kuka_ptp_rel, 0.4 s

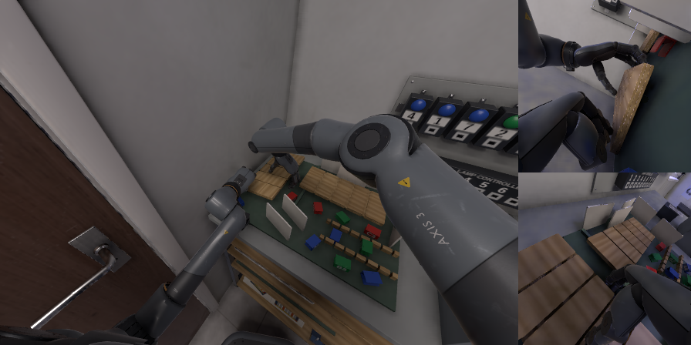R joints 106 10 -122 52 123 -76 155, 669 -10 42, 15 30 -94, -20 -93 -32, 81, tips 17 -2 124, 28 95 125, 6 97 124, -17 95 121. L joints 3 14 -25 110 -17 -37 7, 621 127 37, 66 13 -74, -69 48 -54, 0, tips 24 -44 80, 24 -49 124, 6 -44 75, -13 -40 67. Torso joints 622. Base. Head 8 42. Camera 130 11 534, 74 10 -67, 14 -99 0

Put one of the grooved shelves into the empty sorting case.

R: PTP_REL {A1 -1.58, A2 -2.53, A3 1.63, A4 -5.41, A5 -0.63, A6 -1.50, A7 -1.18}
R: GRIP(73.6)
R: SET_thumb({thumb_x -0.2, thumb_y 9.5, thumb_z 0.9})
R: SET_index({index_x -0.2, index_y -3.6, index_z 0.5})
R: SET_middle({middle_x 0.0, middle_y -2.3, middle_z -0.5})
R: SET_ring({ring_x 0.0, ring_y -3.5, ring_z 0.0})
L: PTP_REL {A1 -0.04, A2 -0.01, A3 0.01, A4 0.00, A5 -0.04, A6 0.07, A7 0.01}
L: SET_index({index_x -0.5, index_y 2.2, index_z -0.7})
SET_base({forward 0.0, left 0.0, turn_left -0.06})
